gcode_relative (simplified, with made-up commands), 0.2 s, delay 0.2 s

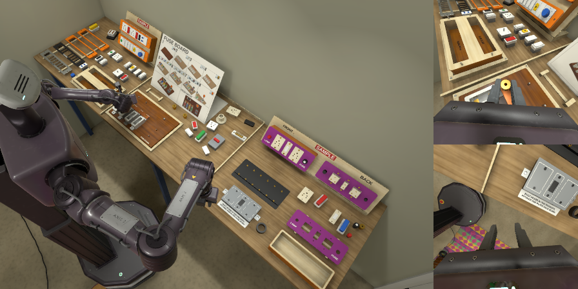R 423 -338 133, 0 1 -100, 71 -71 0, 37. L 410 403 64, 22 74 -64, 96 -28 0, 20. Base. Camera 215 -730 1270, 30 44 -85, 83 -56 0

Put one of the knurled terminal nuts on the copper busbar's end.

T2 G91 G1 X0.3 Y0.2 Z-0.6 A0.0 B0.0 C0.0 S31.2
